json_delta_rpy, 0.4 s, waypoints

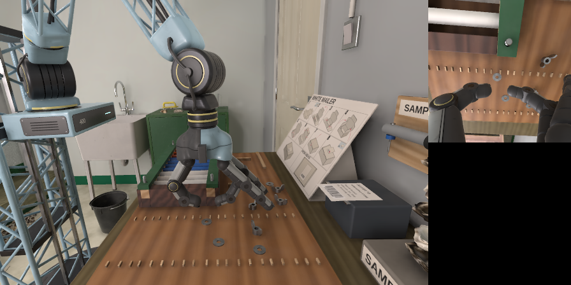R 589 -384 61, 1 0 -100, 100 -6 1, 29, tips 0 -27 158, 30 125 157, 0 25 160, -30 124 157. Camera 596 -820 322, 3 96 -27, 100 -4 -5

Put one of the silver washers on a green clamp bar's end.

{"arm": {"position": {"x": -4.5, "y": 3.7, "z": -45.9}, "rotation": {"roll": 0.1, "pitch": 0.1, "yaw": 0.2}, "thumb": {"thumb_x": 0.0, "thumb_y": 0.9, "thumb_z": 0.0}, "index": {"index_x": 0.0, "index_y": -0.7, "index_z": 0.4}, "middle": {"middle_x": 0.0, "middle_y": -0.1, "middle_z": 0.3}, "ring": {"ring_x": 0.0, "ring_y": -0.5, "ring_z": 0.4}}}
